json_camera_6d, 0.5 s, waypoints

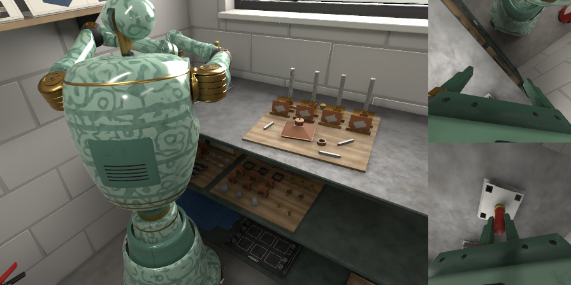R -170 -299 1444, 6 84 54, -99 -2 14, 21. L -173 -178 1231, 7 84 54, -100 5 5, 110. Base. Camera 1497, -6 -84 -54
{"right": {"position": [-0.170, -0.299, 1.444], "rotation": [-0.135, 0.542, -0.830, -0.989, -0.024, 0.145], "gripper": 0.021}, "left": {"position": [-0.173, -0.178, 1.231], "rotation": [-0.012, 0.542, -0.840, -0.998, 0.049, 0.046], "gripper": 0.110}, "base": [0.000, 0.000, 0.000]}

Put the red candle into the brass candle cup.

{"right": {"position": [-0.169, -0.289, 1.450], "rotation": [-0.135, 0.542, -0.829, -0.989, -0.024, 0.145], "gripper": 0.000}, "left": {"position": [-0.172, -0.178, 1.231], "rotation": [-0.012, 0.542, -0.840, -0.998, 0.049, 0.046], "gripper": 0.110}, "base": [0.000, 0.000, 0.000]}
